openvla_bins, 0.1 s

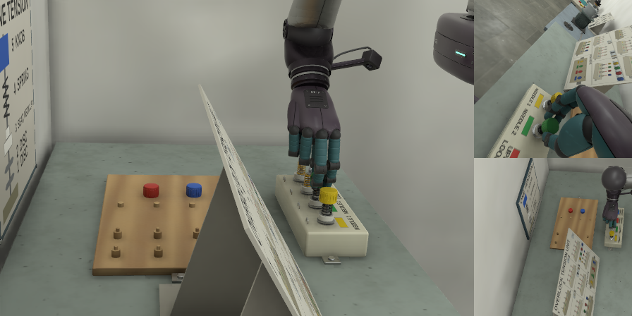R 125 30 1066, -5 95 31, 8 31 -95, 15, tips 14 30 124, 25 61 125, 6 61 124, -10 41 59, -21 40 53. Base. Camera 423, 5 -95 -30

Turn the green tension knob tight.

128 128 128 126 169 141 2 128 128 128 128 128 128 128 128 128 128 128 128 128 128 128 128 128 128
